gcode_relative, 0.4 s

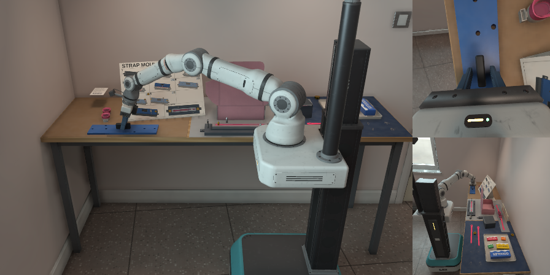R 774 -345 28, 30 1 -95, 1 -100 0, 40. Base. Camera 316 1377 839, 3 -89 -45, -100 -3 -1

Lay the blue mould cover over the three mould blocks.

G91 G1 X0.3 Y0.1 Z-0.7 A0.0 B0.0 C0.0 S8.4
